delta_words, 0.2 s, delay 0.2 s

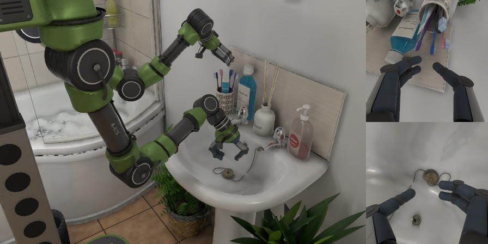R 160 763 992, 11 99 2, -92 10 39, 42, tips 0 -30 130, 12 29 131, -12 29 131. L 171 483 1287, 64 75 14, -41 18 89, 22, tips 0 20 146, 12 -19 146, -12 -19 147. Camera 1582, -1 52 86, 100 2 0

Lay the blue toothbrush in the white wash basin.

R right 9 up 76 near 84 tipleft 2 open 3t500498500i500502500m500502500 L right 15 down 24 away 13 tipleft 1 open 1t500499499i500500500m500500500
